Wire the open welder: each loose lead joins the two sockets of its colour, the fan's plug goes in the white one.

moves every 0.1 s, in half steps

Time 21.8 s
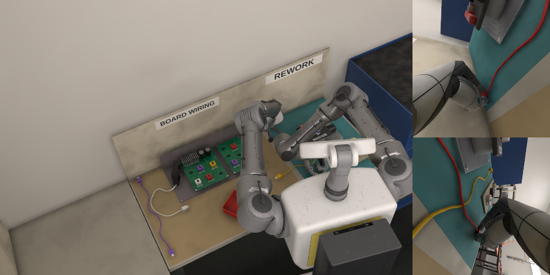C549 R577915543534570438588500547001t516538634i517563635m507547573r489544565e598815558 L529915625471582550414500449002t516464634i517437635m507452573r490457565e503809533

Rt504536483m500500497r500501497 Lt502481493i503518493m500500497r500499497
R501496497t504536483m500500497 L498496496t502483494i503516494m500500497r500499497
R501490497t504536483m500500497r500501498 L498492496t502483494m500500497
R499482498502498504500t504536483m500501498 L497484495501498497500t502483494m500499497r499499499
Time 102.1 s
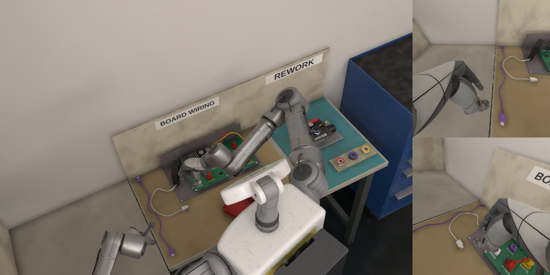C549 R434887524477595477418494556015t515529634i516574635m506547580r489543571e543817560 L398890463537590522580481443015t515472634i516427635m507454580r489456571e371842354

R456500519511476499500e459478499 L517508507466482509500
R456502519512476498500e453480497 L517510507466482509500
R455502521512478498500 L517512507465482507500
R455504521512478498500 L517514507467484506500
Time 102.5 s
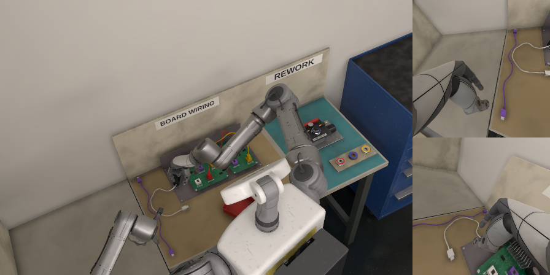C549 R424888528483597482409491540015t515529634i516574635m506547580r489543571e533812560 L401893464531595504588473461015t515472634i516427635m507454580r489456571e368847374

R454504520512476498500 L517512507467484506500e495502599
R454504520512476498500 L517512507465482507500e490480602
R452504521512478498500 L517514507465482507500e493468603
R454504520512478501500 L517514507467482506500e498466596
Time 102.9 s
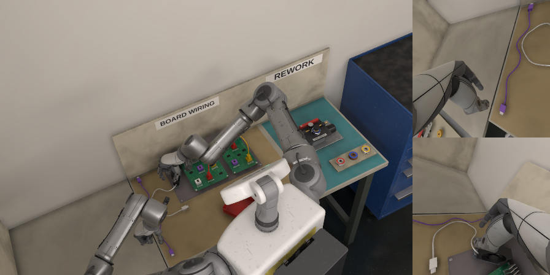C549 R413890533488599488403490521015t515529634i516574635m506547580r489543571e522806558 L404896465527595484593470480015t515472634i516427635m507454580r489456571e367844395

R454502520512478501500 L515514508467482506500e503466593
R454502520512478498500 L515514508467484506500e509468590
R452504521512478498500 L514514506467484506500e515474585
R451506519512478498500 L514514506467482506500e519472585
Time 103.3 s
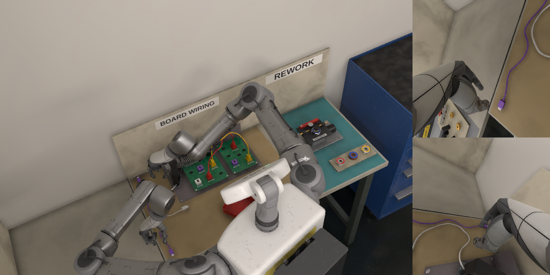C549 R402891539490599495401491503015t515529634i516574635m506547580r489543571e509800553 L407900466526590465596473500015t515472634i516427635m507454580r489456571e369837414

R453506518512476498500 L514516506467482506500e520466582
R456508519512476498500 L512514505467482506500e524464580
R456510519513478500500 L513514507467482506500e528470576
R456510519513478500500 L513514507470482507500e533476571
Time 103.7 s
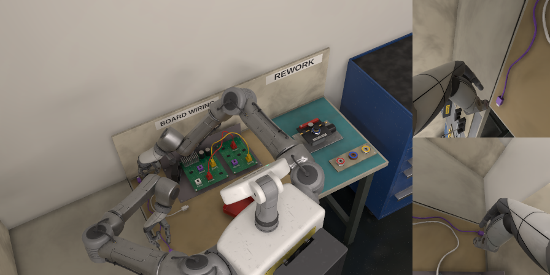C549 R392894543492600502402493484015t515529634i516574635m506547580r489543571e492794543 L410903466528580447596480520015t515472634i516427635m507454580r489456571e374830432

R456510519512478498500 L514514506470482507500e539486570
R456510519514478497500 L513516504469482505500e542488568
R455512517515478499500e437544449 L513516502469482505500e546492566
R460508514512480501500e461564468 L511514503471484506500e547494559
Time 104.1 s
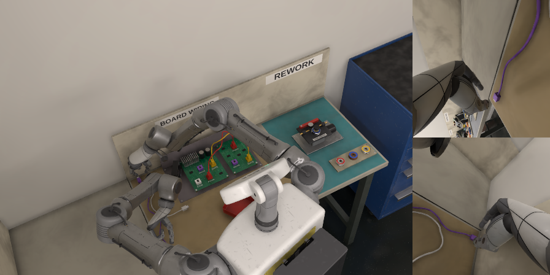C549 R381897548493599511406497467015t515529634i516574635m506547580r489543571e477797531 L412906467533566433592491537015t515472634i516427635m507454580r489456571e383827446

R469510514509482500500e476574483 L511512503475486504500e542498550
R480508510506488499500e486568490 L509506504484490504500e532500535
R489504506504494500500e492548493 L505502502490494503500e524500524
Re495530496
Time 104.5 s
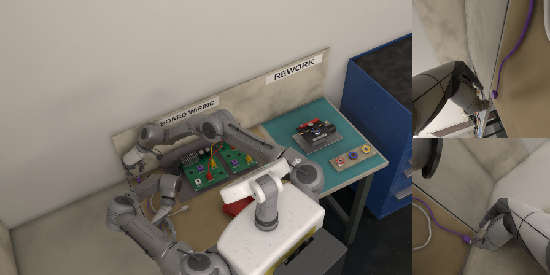C549 R375899551492599515410500457015t515529634i516574635m506547580r489543571e473808528 L414908468537557427589500545015t515472634i516427635m507454580r489456571e390826454

hold
R504498498500500500500
hold
L502500499
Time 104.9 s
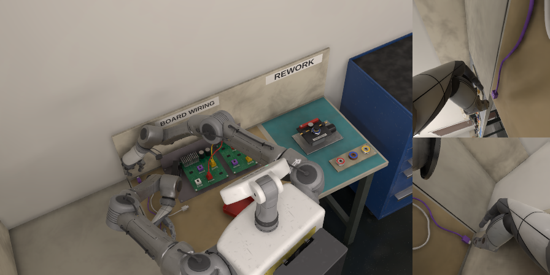C549 R375899551492599515410500457015t515529634i516574635m506547580r489543571e473809528 L414908468537557427589500545015t515472634i516427635m507454580r489456571e390826454

hold
hold
R505496497 L503498496
R506496495 L502498495
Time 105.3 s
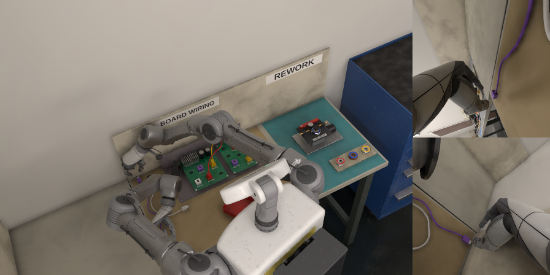C549 R375899551492599515410500457015t515529634i516574635m506547580r489543571e473809528 L414908468537557427589500545015t515472634i516427635m507454580r489456571e390826454

hold
R504498498
L502500499
hold
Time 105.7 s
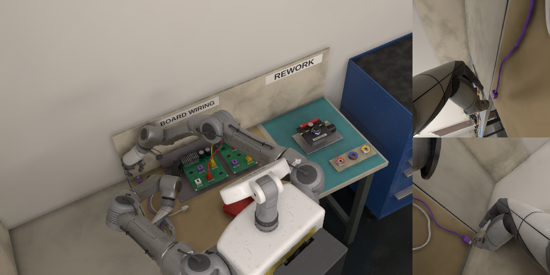C549 R375899551492599515410500457015t515529634i516574635m506547580r489543571e473808528 L414908467537557427589500545015t515472634i516427635m507454580r489456571e390826454

L504504498500502500500
L505512497500506500500e513502511
L506520495500512500500e523500522
L508528494500514500500e526500525
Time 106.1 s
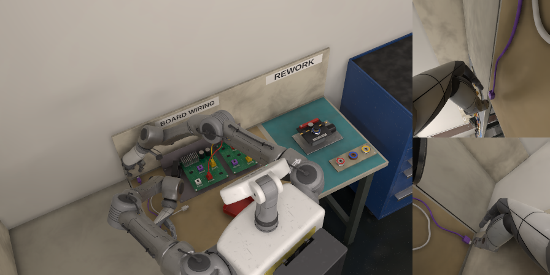C549 R375899551492599515410500457015t515529634i516574635m506547580r489543571e473808528 L414911467534557425591500541015t515472634i516427635m507454580r489456571e392826456

L508528494500512500500e525502523
L506518495e516500514
L502508495e508498507
hold
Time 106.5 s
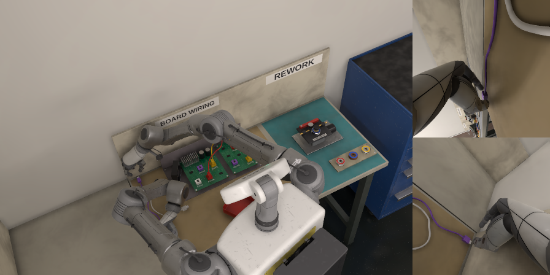C549 R375899551492599515410500457015t515529634i516574635m506547580r489543571e473808528 L415916466530557423593500536015t515472634i516427635m507454580r489456571e395826459

hold
hold
Lt500497500i500503500
Lt501496500i500504500
Lt501496500i500504500
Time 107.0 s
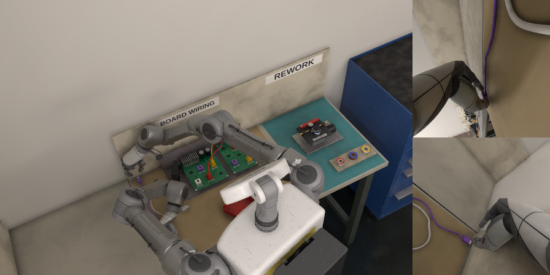C549 R375899551492599515410500457015t515529634i516574635m506547580r489543571e473808528 L415916466530557423593500536011t515469634i516430635m507454580r489456571e395826459

Lt500496500i500504500
Lt500497500i500504500
Lt500497500i500505500
Lt501496500i501505500
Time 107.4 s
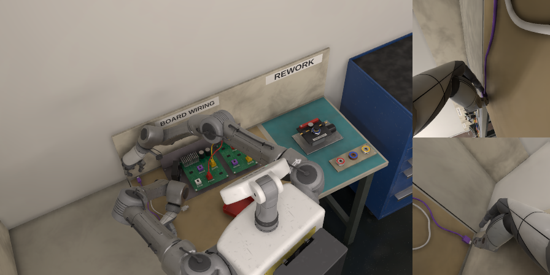C549 R375899551492599515410500457015t515529634i516574635m506547580r489543571e473808528 L415916465530557423593500536005t516465634i517434636m507453580r489456571e395826459

Li501505500
Lt500495498i501507498
Lt502480493i503520492m500500497r500500497
Lt504467485i506532483
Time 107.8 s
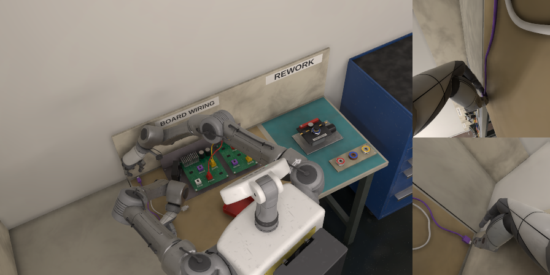C549 R375899551492599515410500457015t515529634i516574635m506547580r489543571e473808528 L415916465530557423593500536002t516464634i517437635m507453578r489456570e395826459

Lt504463482i507534481m500500496r500500497
Lt504463482i507534481m500500497r500500497
Lt505463482m500500497r500500497
Lt505463482m500500497r500500497
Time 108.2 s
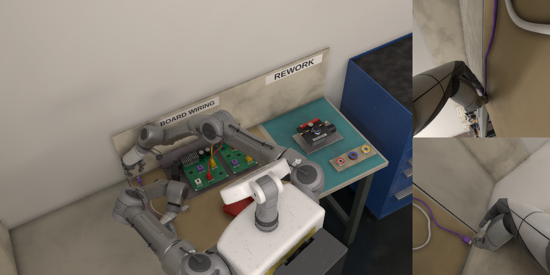C549 R375899551492599515410500457015t515529634i516574635m506547580r489543571e473808528 L415916465530557423593500536001t516463634i517438635m507453574r489456566e395826459

Lt505463482m500500497r500499497
Lt505463482m500500497r500499497
R505500497503500501500 L502496499503500501500t505463482m500500497r500499497
R504502495505500502500 L502490499506500503500t505463482m500500497r500499497e503482505
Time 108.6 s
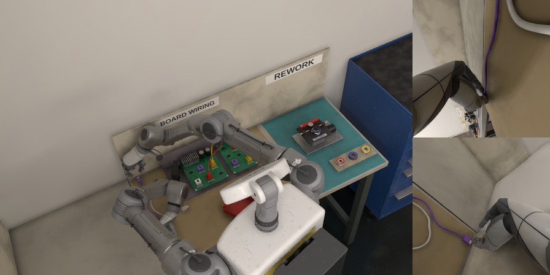C549 R375899551492598517410500457015t515529634i516574635m506547580r489543571e473808529 L415915466530558424593500536001t516463634i518438635m507453571r489455562e395826459

R506504495512500505500e511508512 L504482498514500506500t505463482m500499497e494466501
R508508494519500510500 L503478496523500509500t505463482r500499499e482458491
R509512491524500512500 L503478496526498511500t505463482m500499498r500499499e480458488
R508512489527500513500 L502478499529498512500t505463482
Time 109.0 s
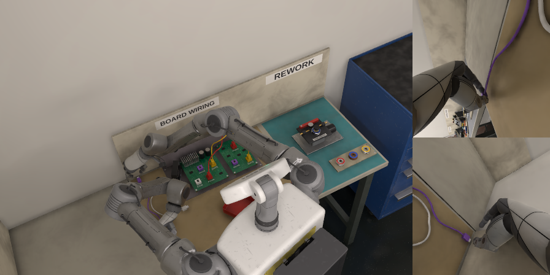C549 R376901550485594531410500457015t515529634i516574635m506547580r489543571e478807533 L415912466525572436593500537002t516463634i518438635m507452568r489454560e392816458

R508514489528500515500 L502482499532498513500t505463482
R507514492530500514500 L502484499532498513500t505463482
R507514492529500512500 L502484499532498513500t505463482
R504512491527500513500 L501486497532498513500t505463482
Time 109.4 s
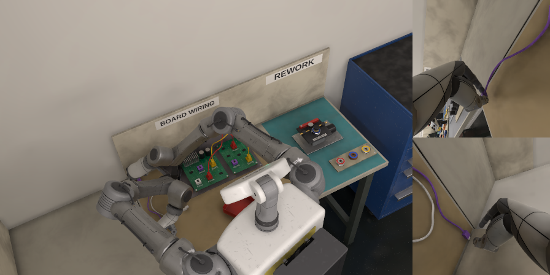C549 R376904549476583551410500457015t515529634i516574635m506547580r489543571e483812538 L415909467518588456593500538002t516463634i518438635m507451567r489454560e388807455

R504512491528500515500 L501486497532498513500t505463482
R507514492530500514500 L503488496532500513500t505463482
R507514492530500514500 L503486496532500513500t505463482
R505514493528498515500 L503488496532498513500t505463482
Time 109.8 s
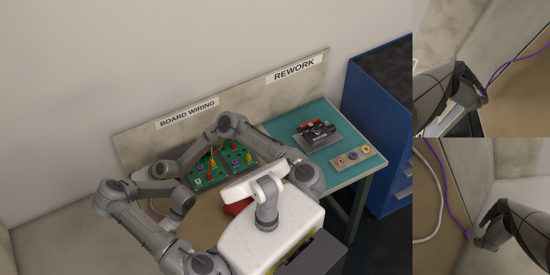C549 R377907548468567567410500457015t515529634i516574635m506547580r489543571e486821540 L415907467509597479592500538002t516463634i518438635m507451567r489454560e386800452

R503512494524500512500 L501490497526498511500t505463482
R503508494516500510500 L504492498518498509500t505463482
R503504496510500506500 L502494499510500506500t505463482
Lt505463482
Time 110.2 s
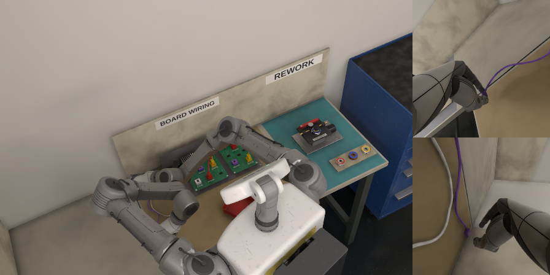C549 R377908548465557574410500457015t515529634i516574635m506547580r489543571e488828539 L415906468504600492592500539002t516463634i518438635m507451567r489454560e386797452

Lt505463482
L501498497500500500500t505463482
Lt505463482
Lt505463482
Lt505463482
Lt505463482
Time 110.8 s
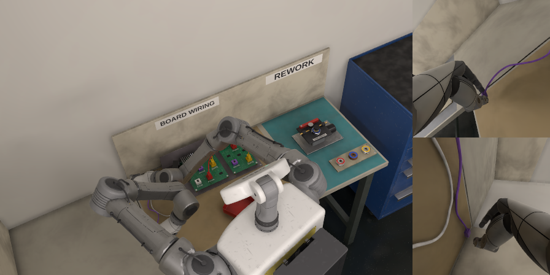C549 R377908548465557574410500457015t515529634i516574635m506547580r489543571e488828539 L414906467504600491592500539002t516463634i518438635m507451567r489454560e386797451

R500498500 Lt505463482
Lt505463482
Lt505463482
Lt505463482
Lt505463482
R502498499 L500498500t506463482
R501506502500498500500 Lt506463482
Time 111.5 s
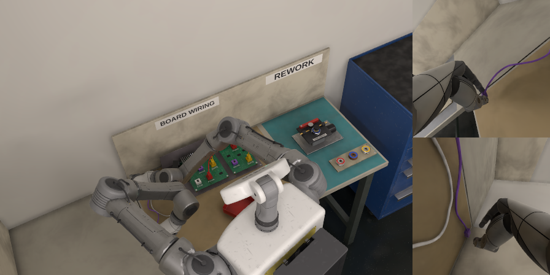C549 R377908548465557574410500457015t515529634i516574635m506547580r489543571e487828539 L414906468504600491592500539002t516463634i518438635m507451567r489454560e386797451

R500516504 Lt506463482
R501526506500498500500 Lt506463482
R500530509 Lt506463482
R499522507500498500500 Lt506463482
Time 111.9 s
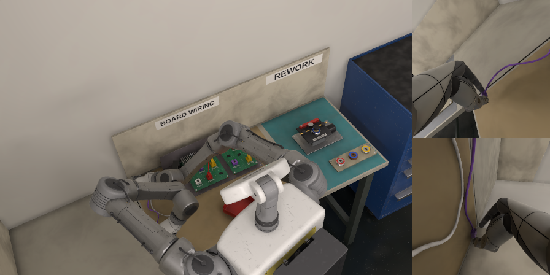C549 R376914550464557574410500456015t515529634i516574635m506547580r489543571e488834538 L414906468504600491592500539002t516463634i518438635m507451567r489454560e386797451

R501512502 Lt506463482
Lt506463482
R502498499 Lt506463482
Rt500501500 Lt506463482
R502498499t501504500i500497500 Lt506463482
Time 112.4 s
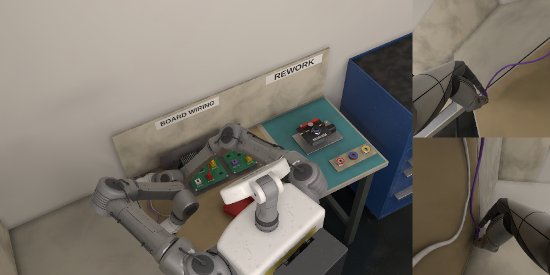C549 R376916551463557573410500455015t515529634i516574635m506547580r489543571e488836537 L414906468504600491592500539002t516463634i518438635m507451567r489454560e386797451

Lt506463482
Rt501504500i500497500 Lt506463482
Rt501503500i500496500 Lt506463482i507534482
Rt500503500 Lt506463482
